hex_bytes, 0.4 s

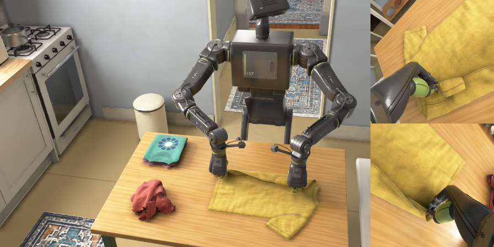R 62 1327 1517, 16 83 54, -24 56 -80, 0, tips 15 37 124, 21 50 125, 6 47 126, -12 47 122, -28 49 110. L 342 1313 1389, 11 88 45, 26 -47 85, 0, tips 15 -39 125, 22 -52 126, 5 -51 126, -12 -46 122, -27 -49 109. Base. Camera 1352, -5 56 82, 100 9 0

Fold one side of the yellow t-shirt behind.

7FF81680583180C7F7FFF8008008008008008008008008008008008008008008008057958397D37F37FCFFF800800800800800800800800800800800800800800800800800800
